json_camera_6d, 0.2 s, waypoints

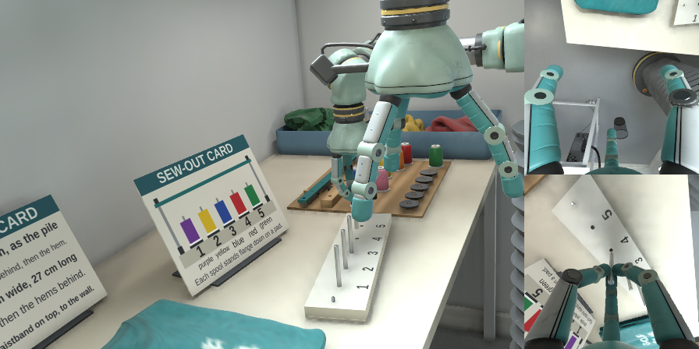R 184 37 1121, 11 95 29, 9 28 -96, 4, tips 0 -10 146, 8 5 146, -8 4 146. L 155 7 550, 11 95 29, -12 -28 95, 142, tips 0 82 147, 71 -41 147, -71 -41 147. Camera 506, -11 -95 -29
{"right": {"position": [0.184, 0.037, 1.121], "rotation": [0.990, -0.133, 0.050, 0.086, 0.283, -0.955], "gripper": 0.004, "thumb": [0.000, -0.010, 0.146], "index": [0.008, 0.005, 0.146], "middle": [-0.008, 0.004, 0.146]}, "left": {"position": [0.155, 0.007, 0.550], "rotation": [-0.986, 0.145, -0.087, -0.125, -0.278, 0.952], "gripper": 0.142, "thumb": [0.000, 0.082, 0.147], "index": [0.071, -0.041, 0.147], "middle": [-0.071, -0.041, 0.147]}}

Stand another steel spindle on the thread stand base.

{"right": {"position": [0.183, 0.037, 1.123], "rotation": [0.990, -0.133, 0.050, 0.086, 0.282, -0.956], "gripper": 0.000, "thumb": [0.000, -0.005, 0.143], "index": [0.001, 0.000, 0.142], "middle": [0.000, 0.000, 0.141]}, "left": {"position": [0.155, 0.007, 0.550], "rotation": [-0.985, 0.146, -0.088, -0.126, -0.278, 0.952], "gripper": 0.142, "thumb": [0.000, 0.082, 0.147], "index": [0.071, -0.041, 0.147], "middle": [-0.071, -0.041, 0.147]}}
